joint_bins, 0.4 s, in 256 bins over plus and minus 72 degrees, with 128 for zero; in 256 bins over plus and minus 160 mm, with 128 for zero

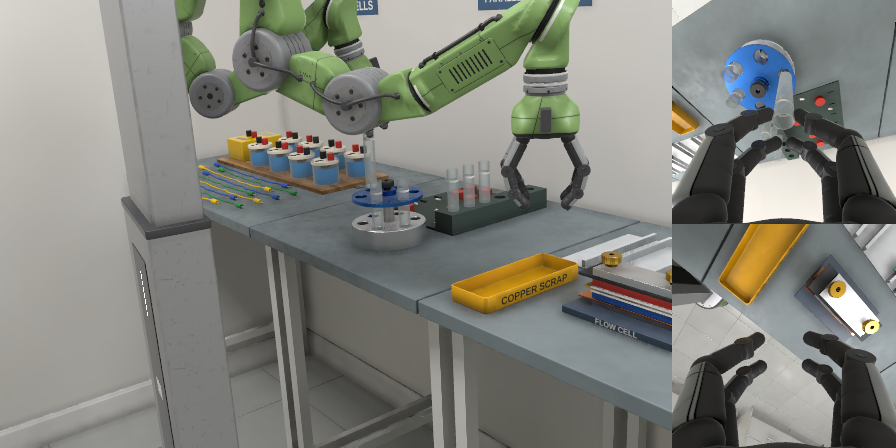R joints 52 -9 63 64 106 164 91, 338 -527 206, 0 0 -100, 79 -61 0, 42, tips 19 -28 146, 18 29 146, -18 29 147, -18 -29 147. L joints -33 -46 70 103 116 146 48, 351 47 237, 25 -6 -97, 23 97 0, 19, tips 18 17 146, 18 -18 147, -18 -9 144, -18 11 144. Torso joints 847. Base. Camera -345 -1391 508, 36 89 -29, 91 -40 -8

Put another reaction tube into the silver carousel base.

128 128 128 128 128 128 128 85 128 128 128 128 128 128 128 128 128 128 128 128 127 129 124 130 130 126 131 9 128 128 128 128 128 128 128 128 128 128 128 128 128 128 128 128
